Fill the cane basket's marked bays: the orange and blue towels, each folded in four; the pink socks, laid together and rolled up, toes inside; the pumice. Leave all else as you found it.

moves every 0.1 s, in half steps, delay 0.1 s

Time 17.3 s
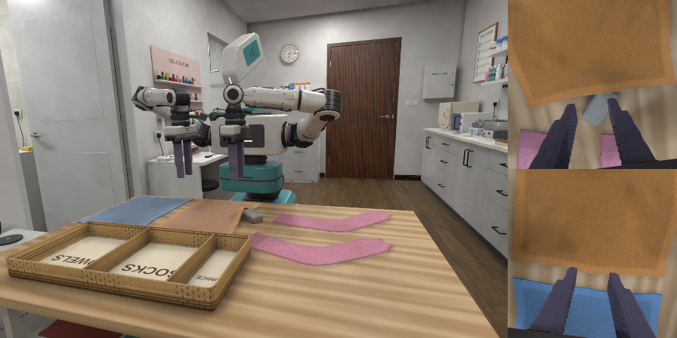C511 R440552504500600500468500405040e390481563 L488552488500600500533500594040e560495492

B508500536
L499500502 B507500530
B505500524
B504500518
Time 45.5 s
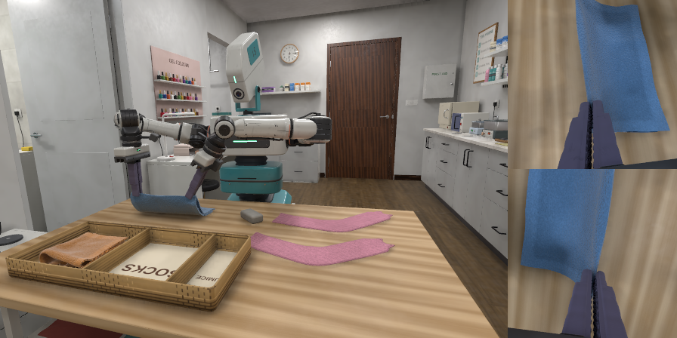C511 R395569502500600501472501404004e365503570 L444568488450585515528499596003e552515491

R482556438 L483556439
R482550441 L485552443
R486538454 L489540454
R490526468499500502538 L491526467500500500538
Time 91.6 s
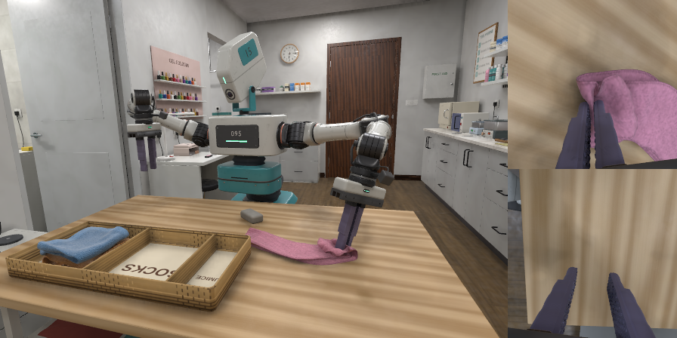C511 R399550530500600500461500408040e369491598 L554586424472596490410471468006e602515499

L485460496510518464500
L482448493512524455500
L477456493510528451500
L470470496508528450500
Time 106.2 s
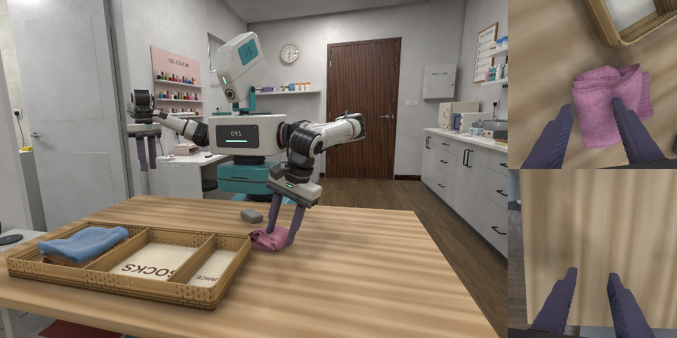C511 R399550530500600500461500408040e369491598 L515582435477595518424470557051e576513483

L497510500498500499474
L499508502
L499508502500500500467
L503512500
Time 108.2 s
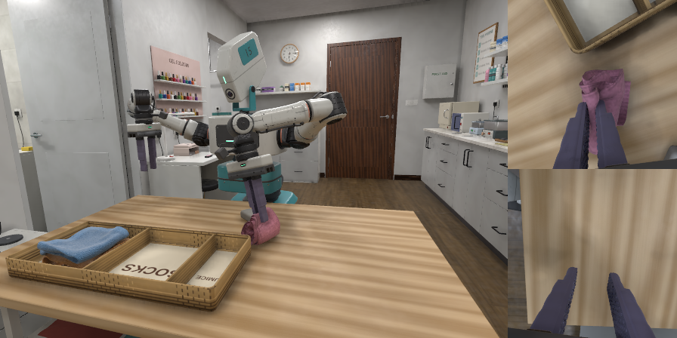C511 R399550530500600500461500408040e369491598 L503573444523596483424529558009e556496482

L453536531471500463500
L462532523478500471500
L473524517486500480517
L488508508492500491500
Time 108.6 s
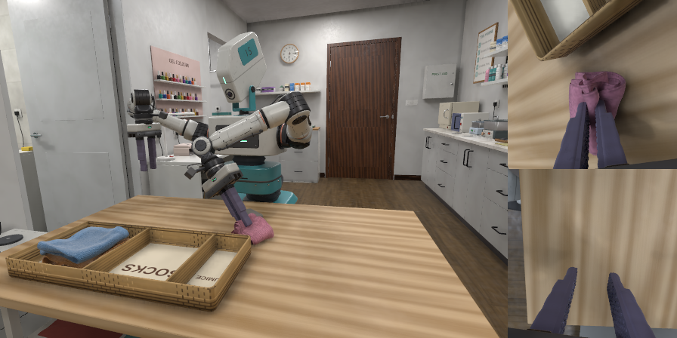C511 R399550530500600500461500408040e369491598 L493579451548580464436560548009e529497483

L496494502497500497535
L500488500
L499486502502500501500
L493478505508500509500
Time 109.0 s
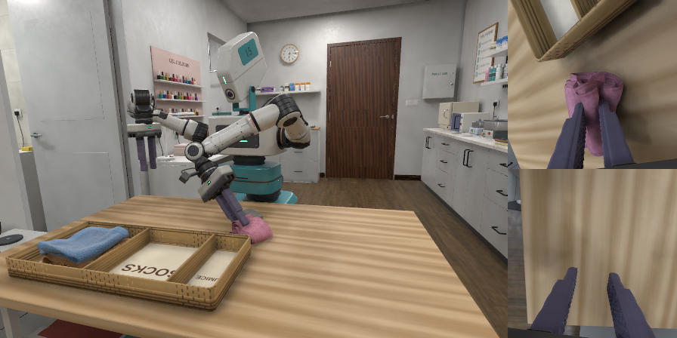C511 R399550530500600500461500408040e369491598 L491579452552576461439565546027e525498485

L488468508513502519511
L494462508516504534500
L505458504515504547525
L519464495509506555500
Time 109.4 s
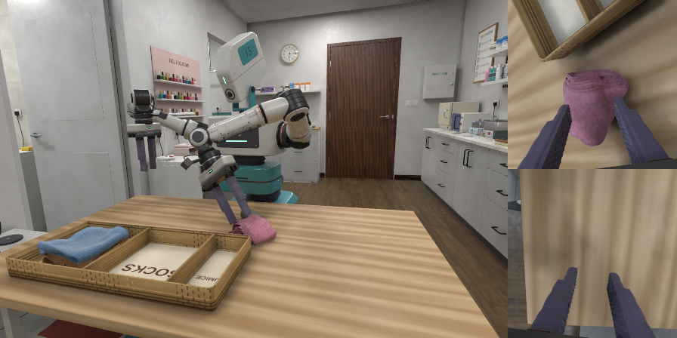C511 R398550530500600500461500408040e369491598 L490573453540586467431551552055e535493484

L531472492502508557525
L535476490499508554500
L533478489497508550510
L527482489499506538500
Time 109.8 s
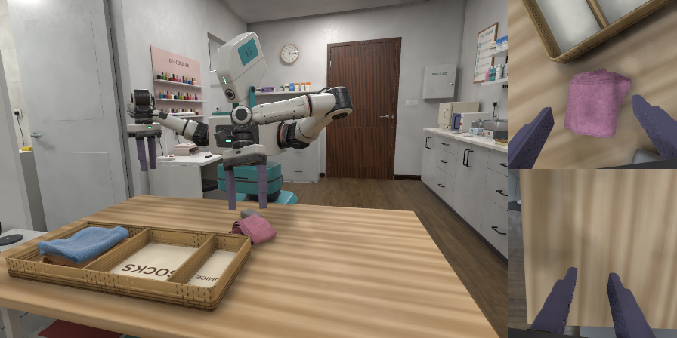C511 R399550530500600500461500408040e369491598 L495565452499595469420518557101e570495486

L521488494501504527500
L510494498500502513500e537510518
hold
hold
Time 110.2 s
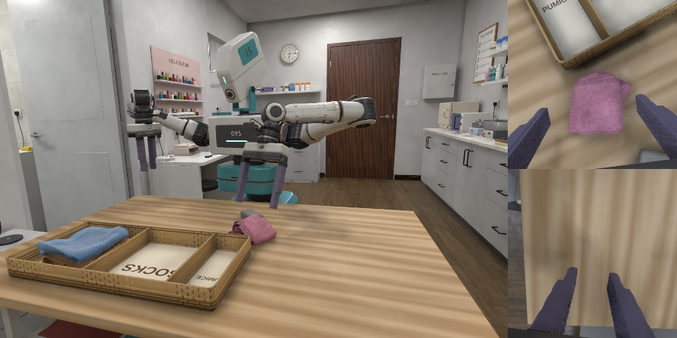C511 R399550530500600500461500408040e369491598 L500563450477592469420500560110e588501492

hold
hold
hold
L498518499500502500503
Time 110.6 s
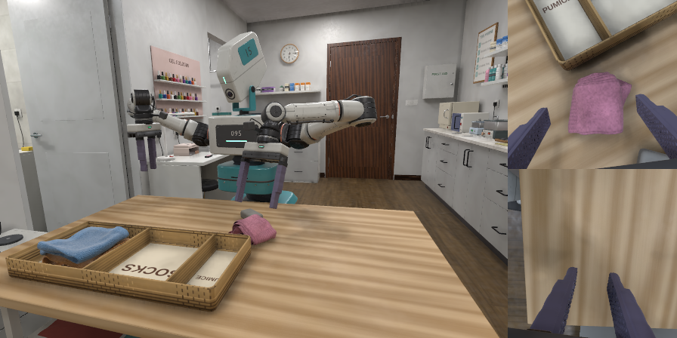C511 R399550530500600500461500408040e369491598 L500562450477592469420501560110e587501492

L495536496500504500507
L494550495500504500500
L492556494502506501511
L494560495500506503500
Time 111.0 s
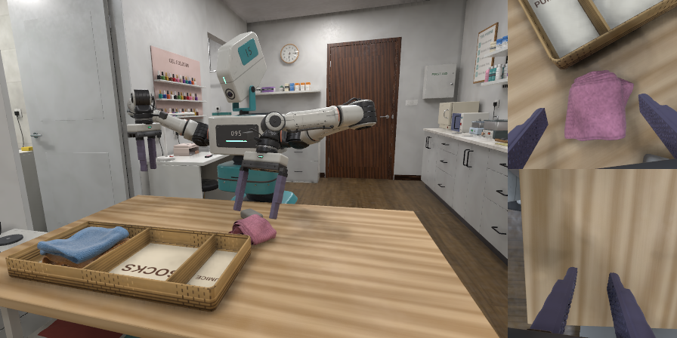C511 R399550530500600500461500408040e369491598 L499571449476592470422500563121e587503490

L494558495499506502500
L494548495
L495538496500504500472
L498522499
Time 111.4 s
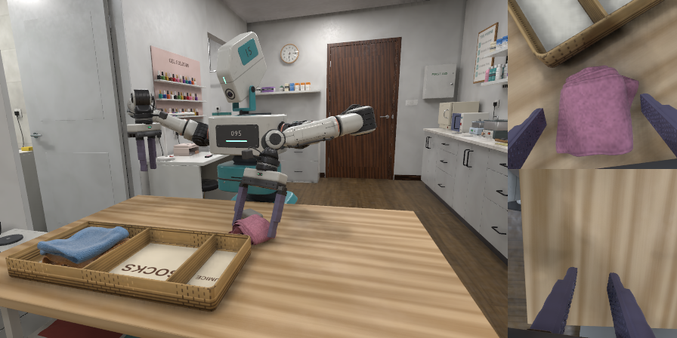C511 R399550530500600500461500408040e369491598 L497583448475592471424500565121e586508489

L500508500500500500460e496496499
L500502500500500500460
L500502500500500500460
L500502500500500500490
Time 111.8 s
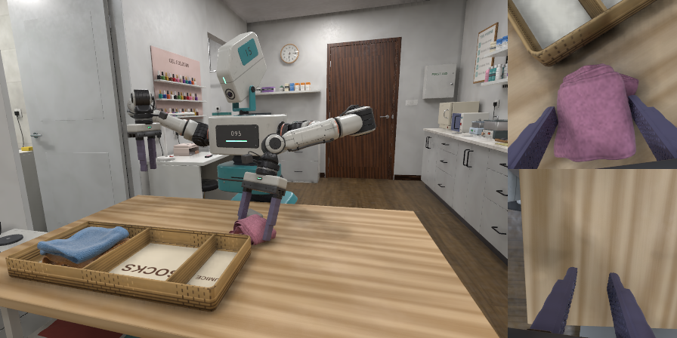C511 R399550530500600500461500408040e369491598 L497585448474592471425500566081e585508488

L500500500500500500490
L500500500500500500490
L500500500500500500490
L500500500500500500490
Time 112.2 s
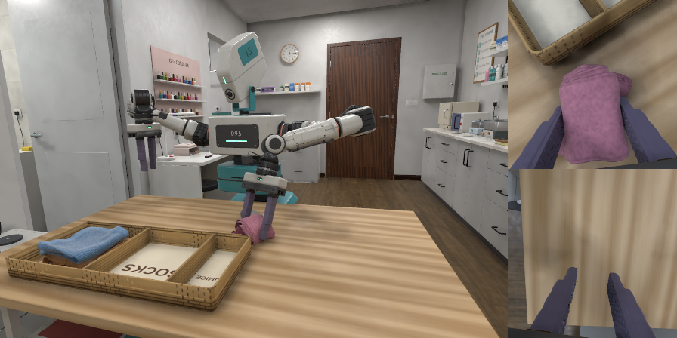C511 R399550530500600500461500408040e369491598 L497585448474592471425500566063e585508488

L500500500500500500490
L500500500500500500490
L500500500500500500490
L500500500500500500490
L500500500500500500490
hold
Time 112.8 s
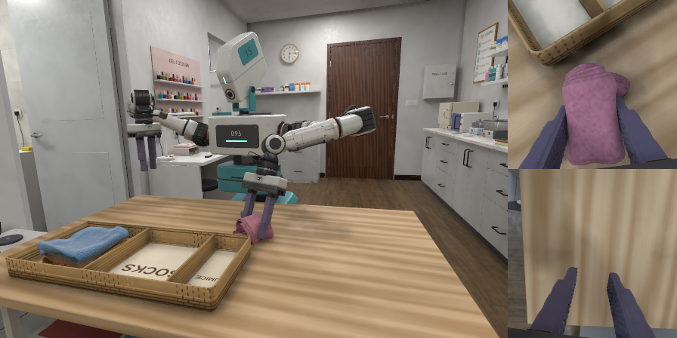C511 R399550530500600500461500408040e369491598 L497585448474592471425500566053e585508488

L500502500500500500490
L500502500500500500490
L500500500500500500490
L500500500
hold
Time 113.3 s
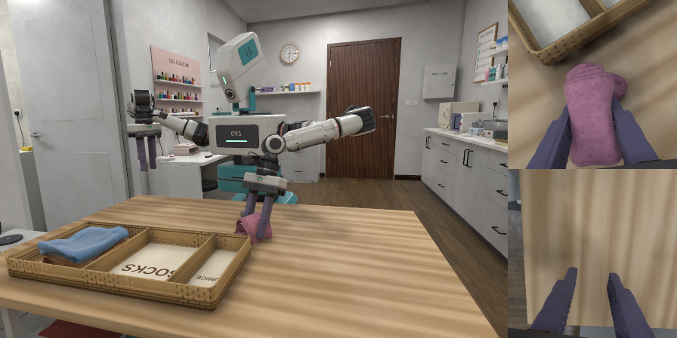C511 R399550530500600500461500408040e369491598 L497585448474592471425500566044e585508488

L500502500500500500490
L500502500500500500490
L500500500500500500490
hold
L500500500500500500490
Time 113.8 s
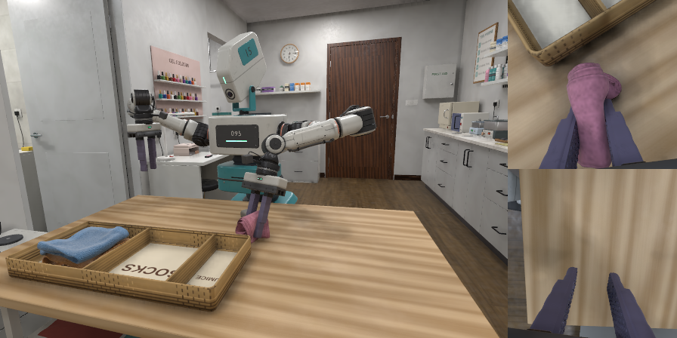C511 R399550530500600500461500408040e369491598 L497585448474592471425500566026e585508488

L500502500500500500490
L501502498500500500490
hold
hold
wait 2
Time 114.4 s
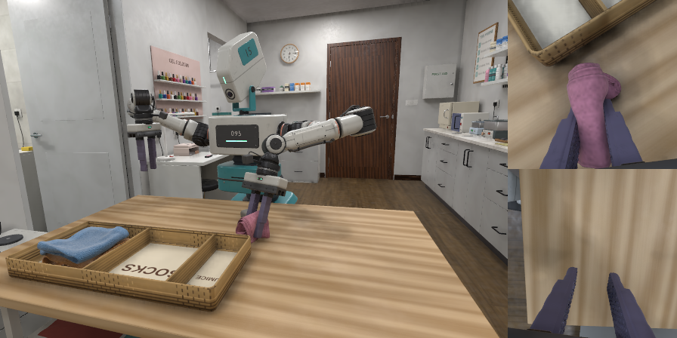C511 R399550530500600500461500408040e369491598 L497585448474592471425500566026e586508488

L500500500500500500490
L500500500500500500490
L500500500500500500490
L500498500500500500491
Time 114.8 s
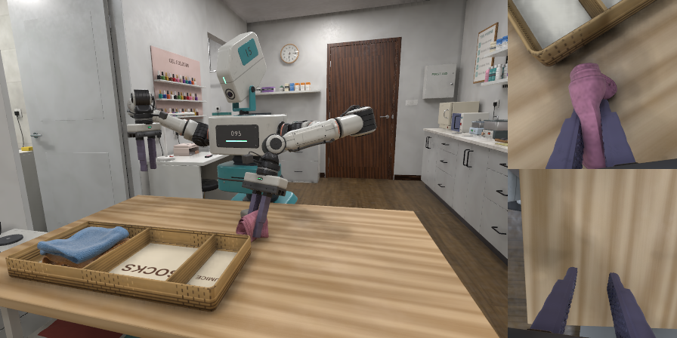C511 R399550530500600500461500408040e369491598 L497585448474592471425500566018e586508488

L500484500500500500491
L500466500
L498442499
L498424499
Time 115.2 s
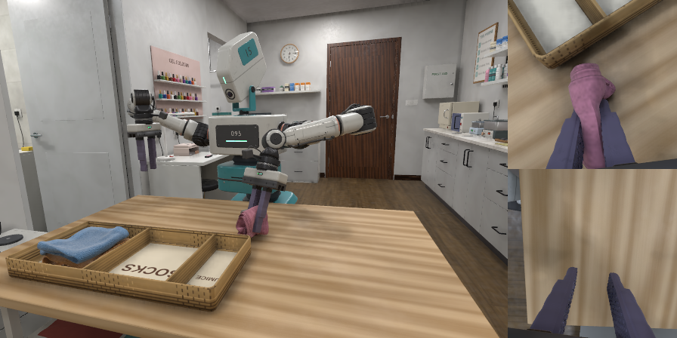C511 R399550530500600500461500408040e369491598 L497580448474592471425500567017e586507489

L500418500e498468509
L500422500
L499440502
L500460500
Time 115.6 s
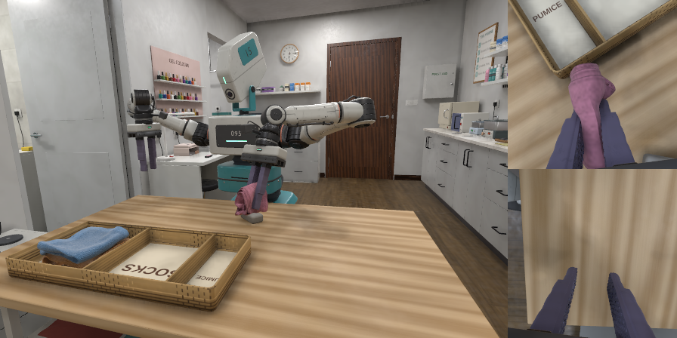C511 R399550530500600500461500408040e369491598 L497562448474592471425500566017e586501491

L500480500
hold
hold
hold
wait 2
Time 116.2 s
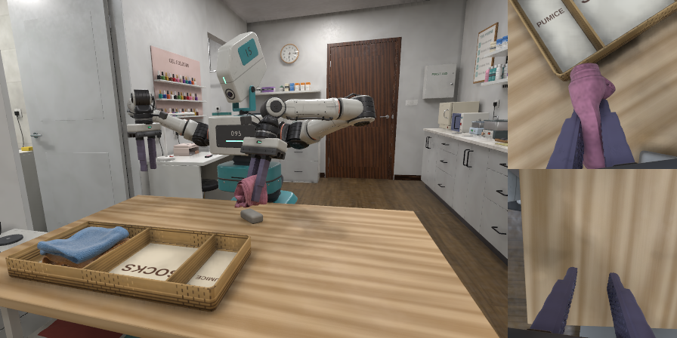C511 R399550530500600500461500408040e369491598 L497559448474592471425500567017e586500491

L497500497500498500500
L482500490500496500500
L463500482500492503500
L438498471498488506500
L420498461495484506500
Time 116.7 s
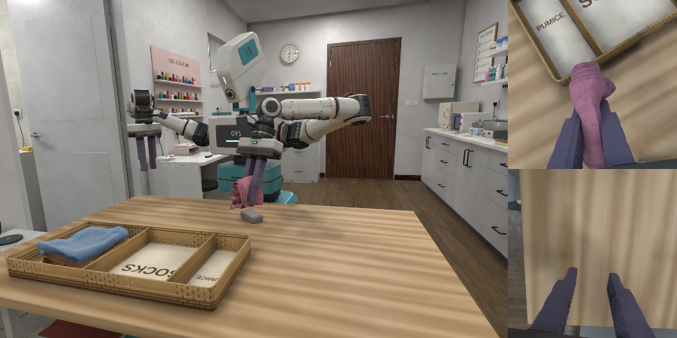C511 R399550530500600500461500408040e369491598 L493559446474592470423499564017e582499489

L408498457495482506500
L405498457495480506500e403482479
L405496454494480508500e401486484
L405496454494480508500e400496489
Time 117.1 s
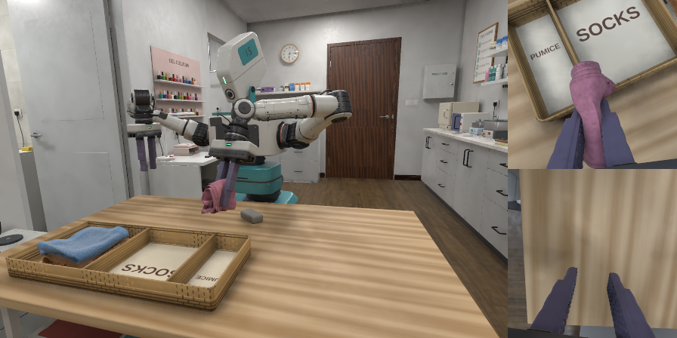C511 R399550530500600500461500408040e369491598 L474558437475590465416498554017e562495483

L404498453495480509500e396504493
L404498453495478509500
L407500453494478508500
L408506454495480506500
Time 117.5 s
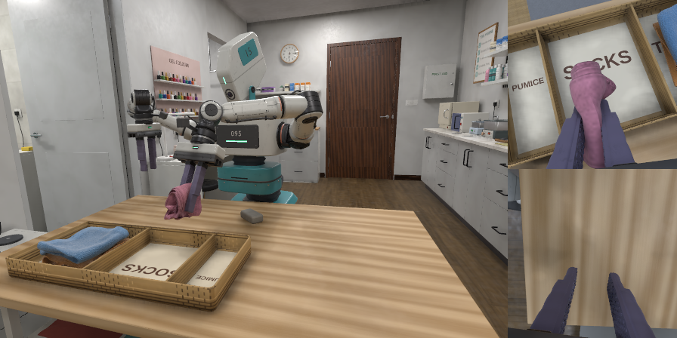C511 R399550530500600500461500408040e369491598 L452558428476588458409495541017e539496482

L423530458496482505500
L442554464497486503500
L475570474500490500500
L503574487501496498500
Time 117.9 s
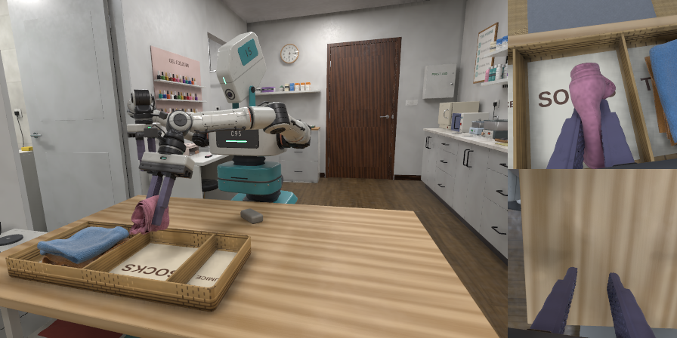C511 R399550530500600500461500408040e369491598 L435565419479586454405493530017e515505486

L518564491503498497500
L521548494503498497500
L519538495503498497500
L519530495503498497540
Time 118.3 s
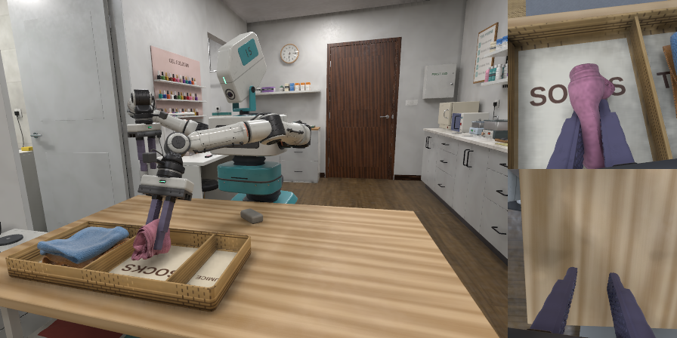C511 R399550530500600500461500408040e369491598 L437579417482588455404495528017e514512485

L514516496501498498540
L504500498500500500540
L500494500500500500540
L500494500500498500540
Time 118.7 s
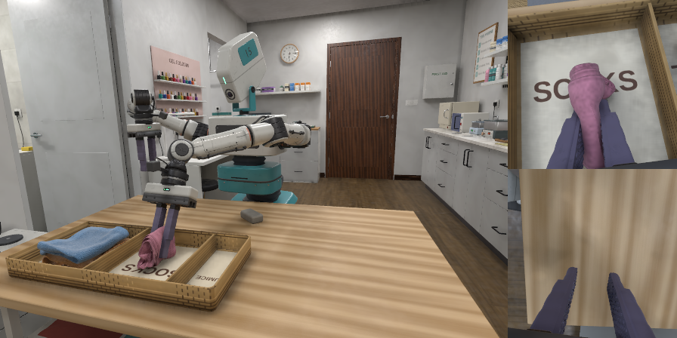C511 R399550530500600500461500408040e369491598 L440582416483588456404496529017e515514484

L500496500500498500540
L500498500500498500527
hold
hold
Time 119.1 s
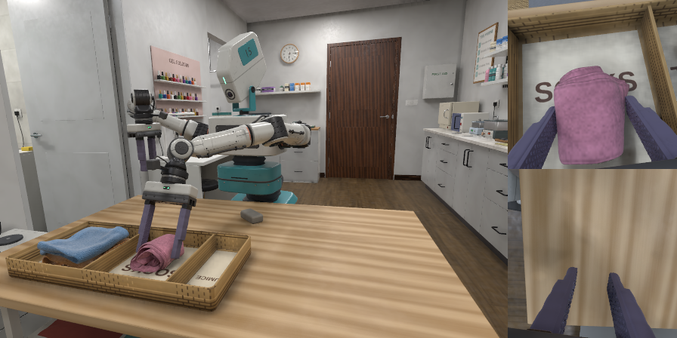C511 R399550530500600500461500408040e369491598 L440582416483588456404496528084e515513484

hold
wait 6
L502482507
L504458514500502500500
L508432522
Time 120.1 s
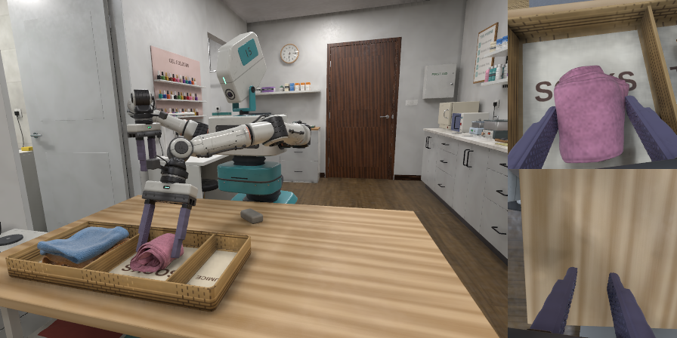C511 R399550530500600500461500408040e369491598 L440580417483588456404496527084e516512484

L511420533500498500497
L527426552503492500497
L544444569504484498500
L558474577504476498500e553444505
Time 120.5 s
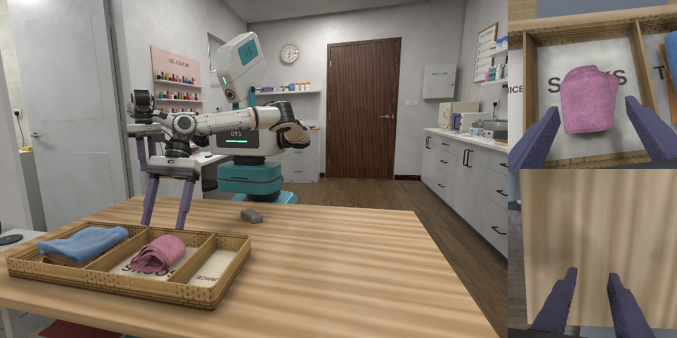C511 R399550530500600500461500408040e369491598 L443564424484588455403495526084e523501484

L565498584504470498497
L568510586505468497500
L570510588507468498497
L570510588507468498500
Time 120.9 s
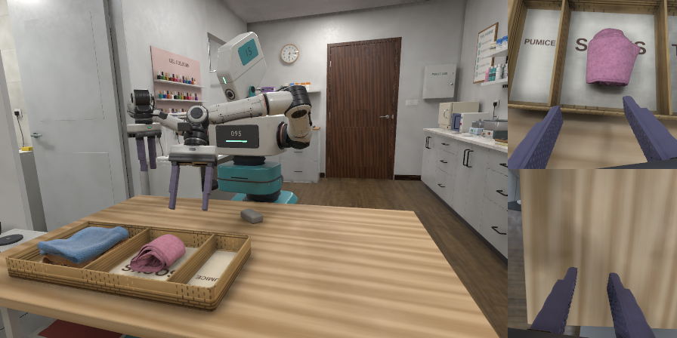C511 R399550530500600500461500408040e369491598 L457561442494589455400496505078e535491485

L570510588505468497500
L568512586505468497500
L570512588507468498496e524476512
L569510589507468498500
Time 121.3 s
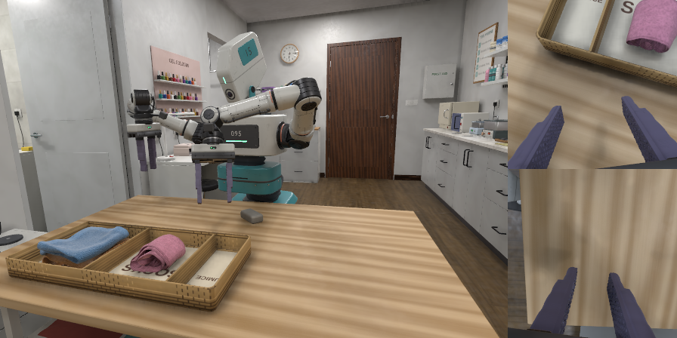C511 R399550530500600500461500408040e369491598 L472563461505590457402496482075e542486487

L569510589505468497500
L564510585505468497500
L559508579505470497497
L548506561504478498500
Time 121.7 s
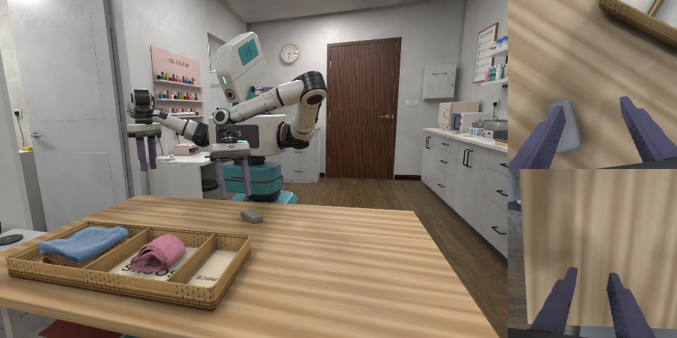C511 R399550530500600500461500408040e369491598 L487565480515592462409498459071e547481489

L532506543504486498500
L516504521504492498500
hold
hold
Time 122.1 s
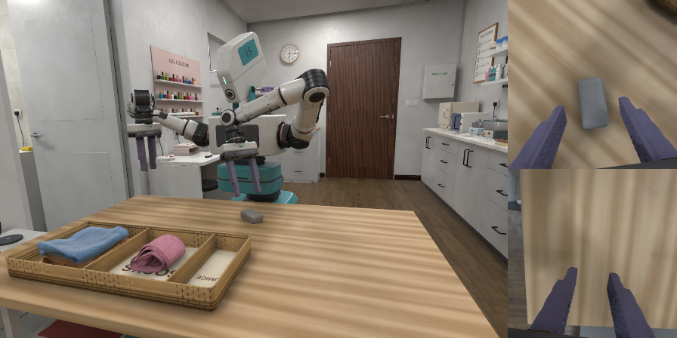C511 R399550530500600500461500408040e369491598 L495566490520592466414500449068e549480490

L501516498
L504532495
L505542491e494512492
L505546491
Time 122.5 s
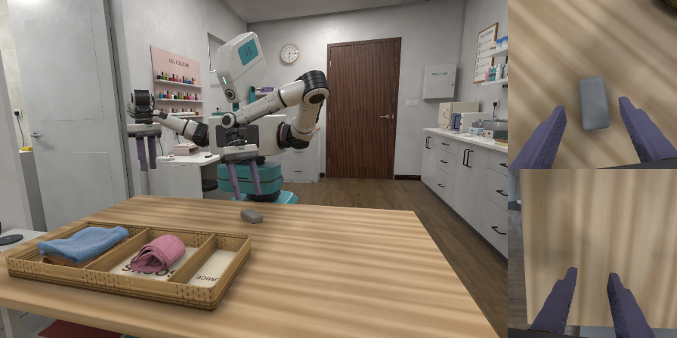C511 R399550530500600500461500408040e369491598 L495569489520592467414500448068e548481489

L505548491
L505546491
L505540491
L504532493
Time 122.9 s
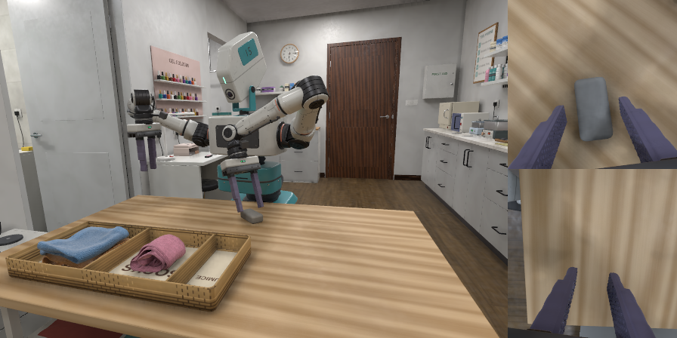C511 R399550530500600500461500408040e369491598 L496580487520592467414500448068e547485486

L501518496
hold
L500500500
L502500501500500500462
hold
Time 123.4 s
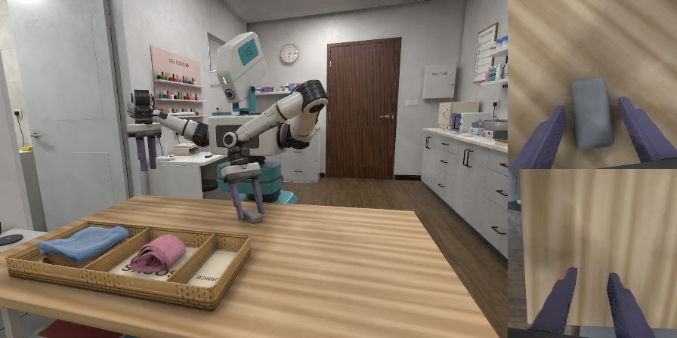C511 R399550530500600500461500408040e369491598 L497584486520592467414500448068e546488485

hold
hold
hold
hold
hold
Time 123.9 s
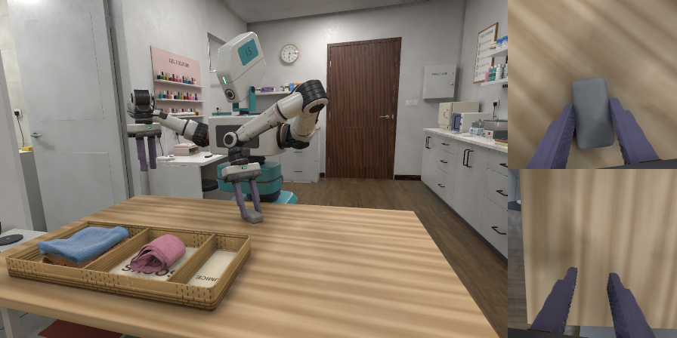C511 R399550530500600500461500408040e369491598 L497584486520592467414500448044e546488485

hold
L498496499
L498482499
L500462500
L500436497
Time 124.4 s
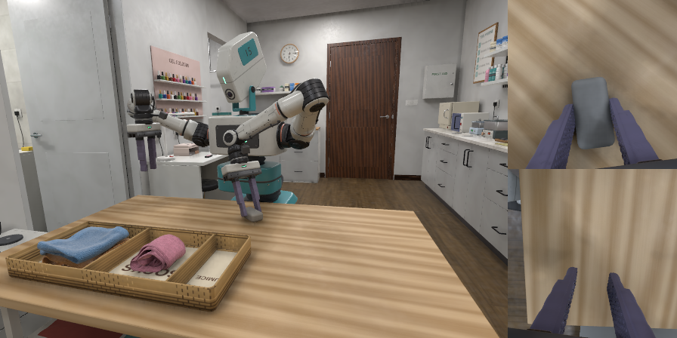C511 R399550530500600500461500408040e369491598 L497581486520592467414500448044e547487486

L498420490500504500500
L491428464500512500500
L484448435500518500500e525492508
L480474412500524500500e520506498
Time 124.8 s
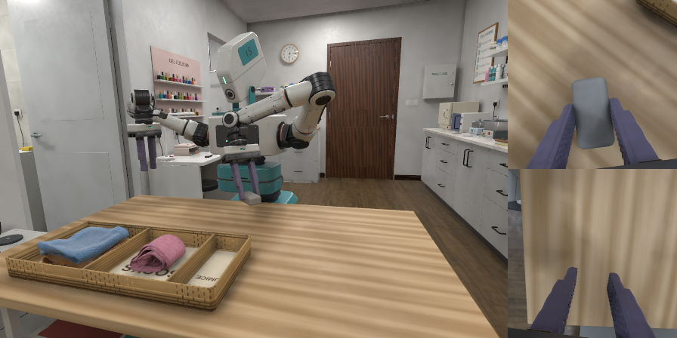C511 R399550530500600500461500408040e369491598 L495566481518592466411500454044e553482489

L477494403498530499500
L477502400498532499500
L474504400499530502500
L474504400499530502500
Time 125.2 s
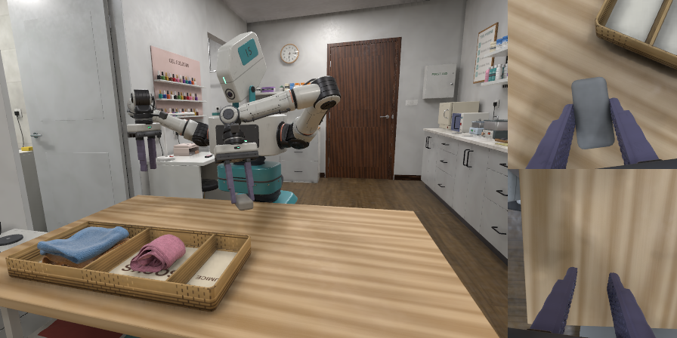C511 R399550530500600500461500408040e369491598 L490564460511593464403501474044e556485487

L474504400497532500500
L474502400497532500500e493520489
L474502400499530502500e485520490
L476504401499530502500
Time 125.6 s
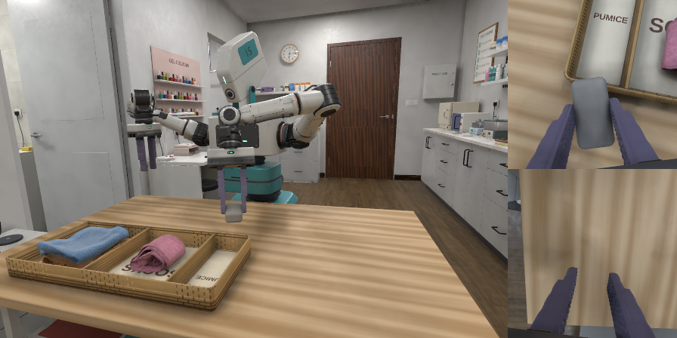C511 R399550530500600500461500408040e369491598 L485565438502593462400501497044e556491484

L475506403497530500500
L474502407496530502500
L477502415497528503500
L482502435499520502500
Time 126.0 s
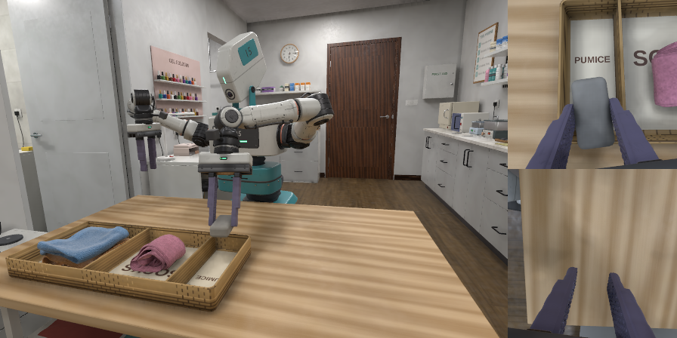C511 R399550530500600500461500408040e369491598 L480565417493593463402500519044e550498481

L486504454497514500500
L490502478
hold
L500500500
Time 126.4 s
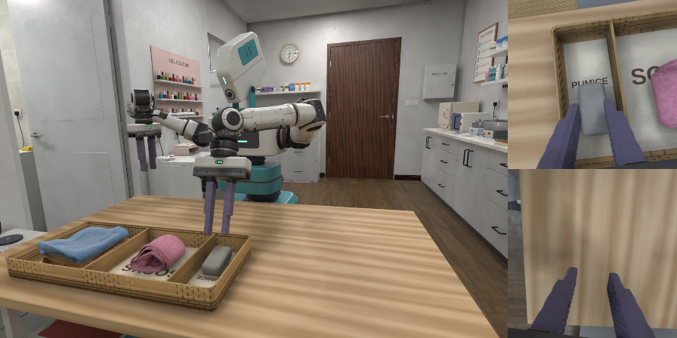C511 R399550530500600500461500408040e369491598 L477566409489592463404500528030e544502480

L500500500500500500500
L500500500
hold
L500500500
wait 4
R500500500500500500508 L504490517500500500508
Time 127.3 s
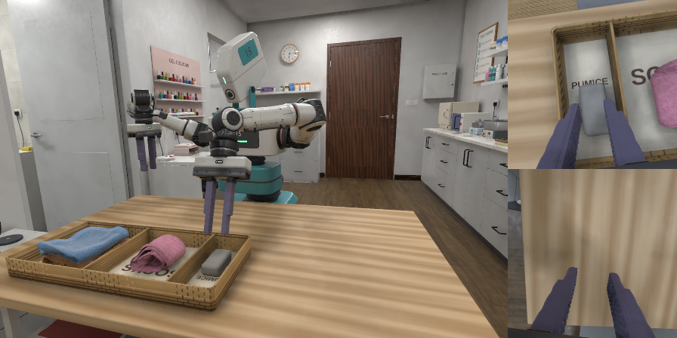C511 R399550530500600500461500408040e369491598 L477566409489592463404500528030e544502480

R500500500500500500523 L510478535500500500526
L517462554
R500500500500500500539 L520454569500500500535
L522448579
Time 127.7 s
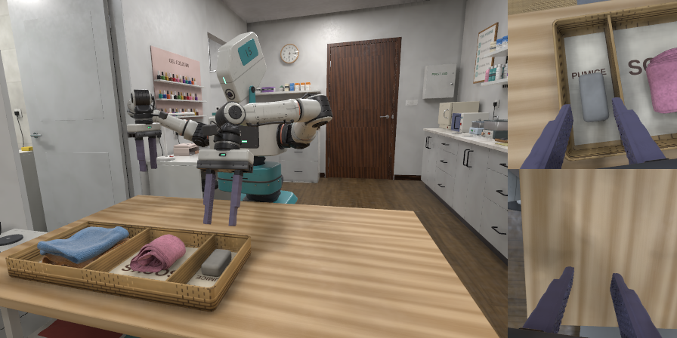C511 R399550530500600500461500408059e369491598 L479561416489592462404500528056e550498481

R500500500500500500515 L523446585501500498517
L524448583
R500500500500500500506 L522454576503500500507
L516464558e529476519
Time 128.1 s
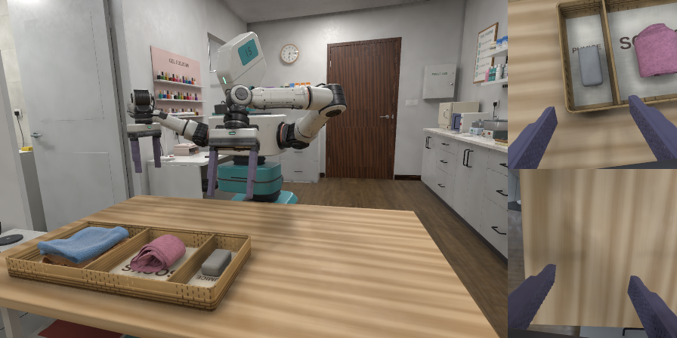C511 R399550530500600500461500408094e369491598 L485549433490592462404500527092e562491485

L511476540
L505488519
L500496506
hold
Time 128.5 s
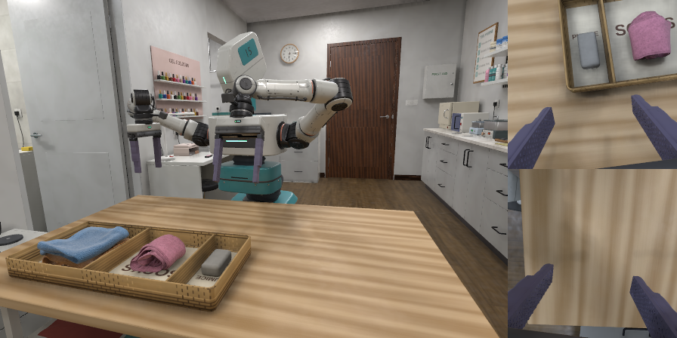C511 R399550530500600500461500408100e369491598 L487544443489592463404500527099e567487488

L500500500
hold
hold
hold
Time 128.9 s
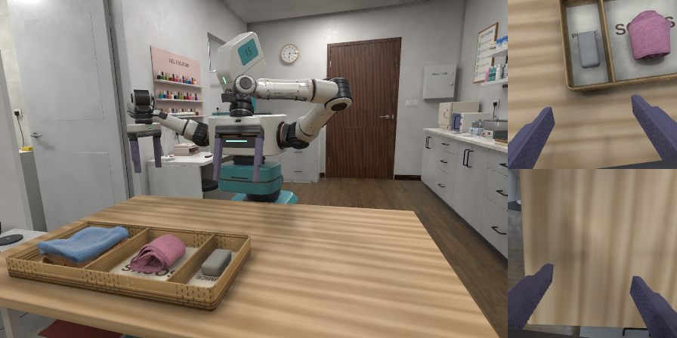C511 R399550530500600500461500408100e369491598 L487544443489592463404500527099e567487488

hold
hold
hold
hold
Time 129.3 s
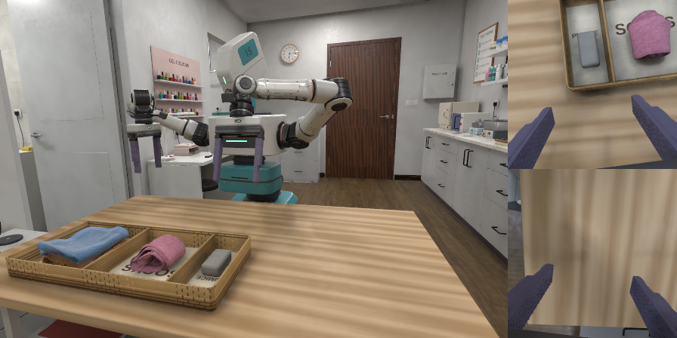C511 R399550530500600500461500408100e369491598 L487544443489592463404500527099e567487488

done
